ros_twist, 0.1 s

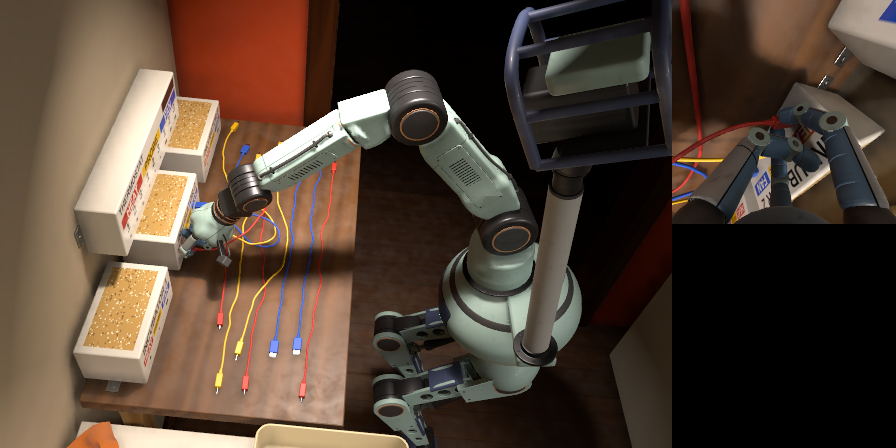R 627 61 35, 55 -4 -83, 83 -8 55, 18, tips 0 28 103, 11 -5 139, -11 -3 140. Base. Camera 346 938 1129, -2 -67 -74, -100 -5 7

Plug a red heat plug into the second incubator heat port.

twist: {linear: {x: -0.031, y: -0.003, z: -0.003}, angular: {x: 0.00, y: 0.00, z: 0.00}}
gripper: {position: 0.019}
thumb: {thumb_x: 0.000, thumb_y: 0.000, thumb_z: 0.000}
index: {index_x: 0.000, index_y: 0.000, index_z: 0.000}
middle: {middle_x: 0.000, middle_y: 0.000, middle_z: 0.000}
cmd_vel: {linear: {x: 0.000, y: 0.000}, angular: {z: 0.00}}
